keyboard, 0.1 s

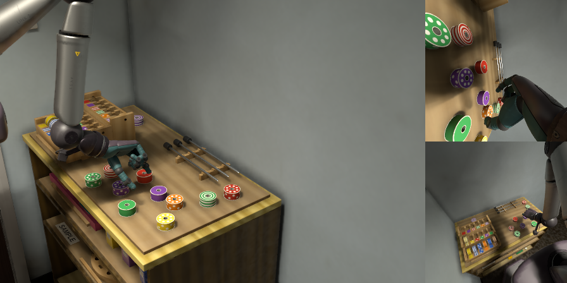R -193 701 1134, 59 78 -21, 41 -6 91, 43, tips 15 7 124, 15 86 125, 6 44 74, -10 40 66, -22 39 59. Base. Camera 784, 0 46 89, 100 0 0

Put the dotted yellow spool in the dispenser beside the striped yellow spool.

> d11 f4 s19 k2 q1 l2
